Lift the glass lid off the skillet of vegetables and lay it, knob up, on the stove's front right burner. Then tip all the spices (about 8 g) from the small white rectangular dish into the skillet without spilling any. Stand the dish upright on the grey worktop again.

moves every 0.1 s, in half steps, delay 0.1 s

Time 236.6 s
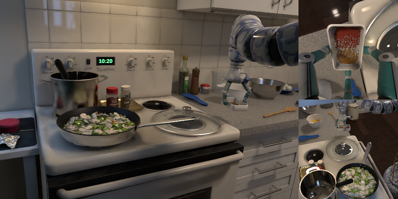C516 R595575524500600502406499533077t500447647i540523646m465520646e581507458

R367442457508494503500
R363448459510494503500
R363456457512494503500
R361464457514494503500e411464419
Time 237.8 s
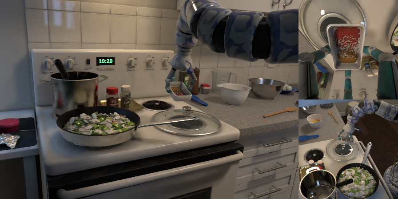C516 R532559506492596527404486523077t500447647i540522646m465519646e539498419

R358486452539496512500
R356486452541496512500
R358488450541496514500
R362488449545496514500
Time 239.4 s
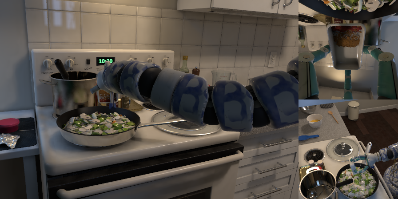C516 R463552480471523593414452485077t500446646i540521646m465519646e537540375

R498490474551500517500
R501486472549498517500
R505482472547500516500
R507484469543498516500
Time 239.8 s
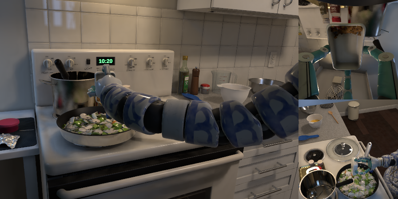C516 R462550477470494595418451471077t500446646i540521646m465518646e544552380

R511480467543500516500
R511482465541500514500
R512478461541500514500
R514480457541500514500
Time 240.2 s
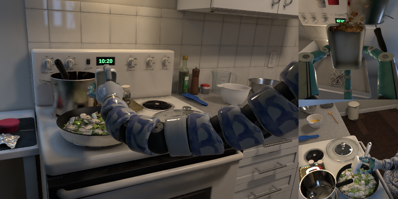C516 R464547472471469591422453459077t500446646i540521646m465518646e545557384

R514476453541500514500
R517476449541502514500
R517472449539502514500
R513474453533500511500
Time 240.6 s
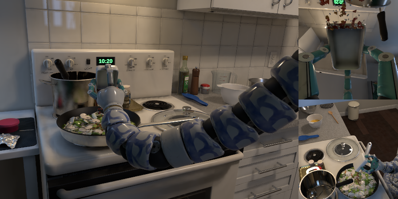C516 R466544465473448581425458448077t500446646i540521646m465518646e543558384

R512480463525500508500
R510488477516502505500
R505494486
hold
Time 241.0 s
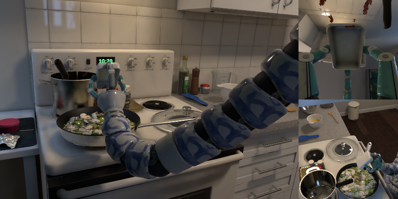C516 R468540459476434572428463442077t500446646i540521646m465518646e539557383

hold
hold
Ri485486496
hold
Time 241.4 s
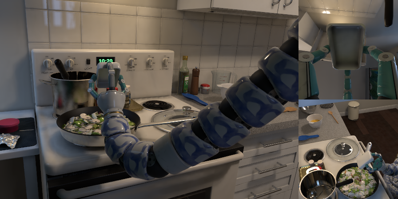C516 R468540458477433571428463442077t500446646i540521646m465518646e538557383

hold
hold
hold
hold
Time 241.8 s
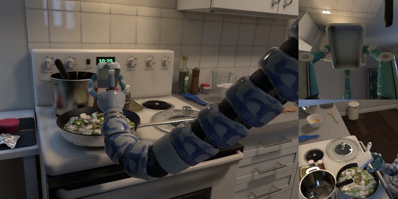C516 R468540458477434571427463442077t500446646i541521646m465518646e538557383

R500496502496500500500
R499494506488500497500
R499492512478500494500
R498490516473500491500
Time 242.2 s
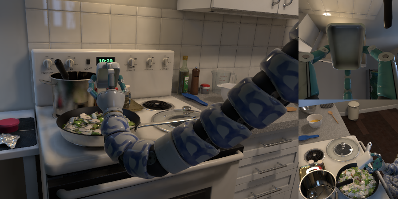C516 R467540459477437574427461444077t500446646i541521646m465518646e539557383

R496492520467498489500
R494488522463498486500
R494486524459498486500
R498488526457498484500
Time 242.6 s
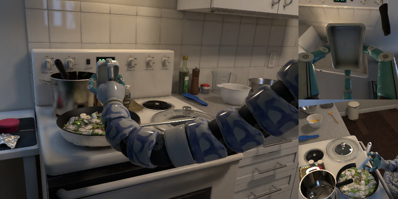C516 R466539463474453584425455452077t500446646i541521646m465518646e546558383

R503486530455498486500
R511488533453498486500
R521490536453498486500e502466458
R528494539455498484500
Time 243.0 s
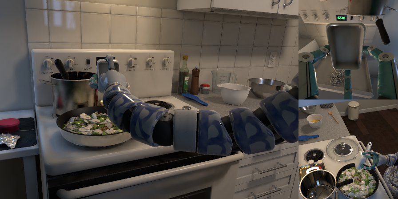C516 R466539469471480593421451464077t500446646i541521646m465518646e549555379

R534492543455498486500
R540492544457500486500
R550498545457500488500
R564502546459502488500
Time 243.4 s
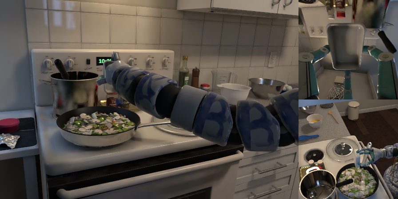C516 R471540475469507595417450477077t500446646i541521646m465518646e547547371

R576508547461502488500
R596512551461504488500e470398481
R610518551461504488500
R624524552463504488500
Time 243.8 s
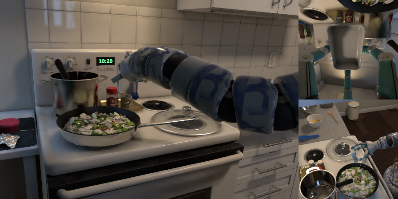C516 R484543483471530591413452489077t500446646i541521646m465518646e542533365

R634530553463506488500
R634532553461504488500
R632530553461504488500e507470573
R626530550461504488500m510493498e510482585
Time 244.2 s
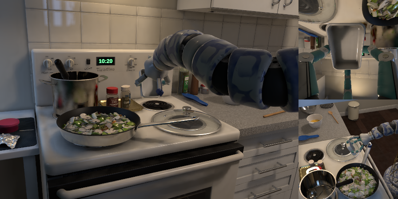C516 R505548492476550583410456501076t500446646i541521646m465518646e541521369

R626528550461504488500e513488596
R626530548461504488500e518496606
R628530550461504488500e523498617
R632532551461504488500e530500625
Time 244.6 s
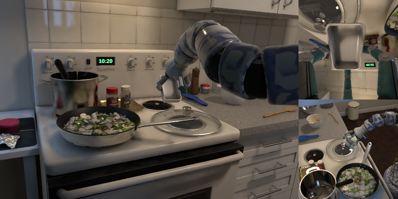C516 R525554500481568571408462511077t500446646i541521646m465518646e544518383

R632532551463504488500e538502632
R632534551463504488500e545504637
R632534553463504490500e553502642
R634534553463504490500
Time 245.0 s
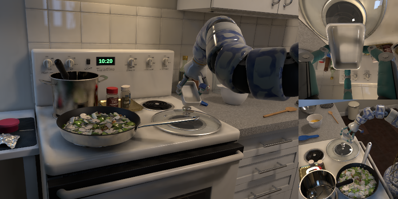C516 R544560508486580558407469519077t500446646i541521646m465518646e549519402

R634534553463504492500
R634536551463504492500
R634536551463504492500
R632534553463504492500e593492643
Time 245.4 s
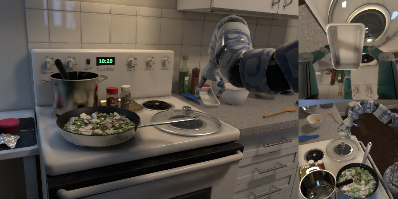C516 R567567517491592539406480527077t500446646i541521646m465518646e560520424

R634536551463504492500e601488640
R630542551463504492500e608488635
R626548550464504495500e616488628
R613566541468504495500
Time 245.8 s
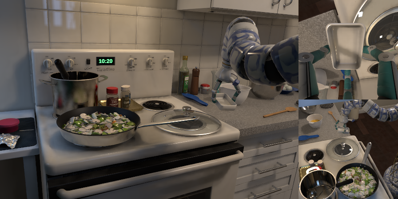C516 R587575526497598519406490533077t500446646i541521646m465518646e575518446

R597580533470502495500
R572584523476502496500
R549582515482502498500
R527566509
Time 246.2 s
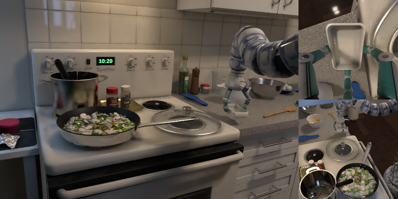C516 R602588531500600503406499535077t500446646i541521646m465518646e592519462

R512552501
R504534496
hold
hold
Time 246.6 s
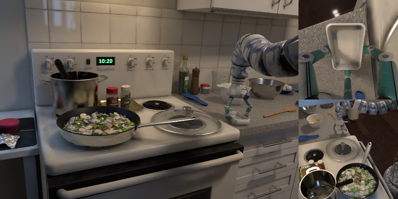C516 R605596532500600500407500536077t500446646i541521646m465518646e598521466

hold
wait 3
R498498500
hold
R498498500
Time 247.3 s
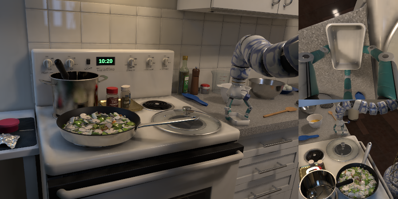C516 R605597532500600500407500536077t500446646i541521646m465518646e599522465

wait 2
Ri485488497m508494498
R500496498t500507500i493495499m504497499
Rt500499500i501500500m499500500
R500492498t500497500i502501500m498501500
R500480498t500495500i504502500m496502500
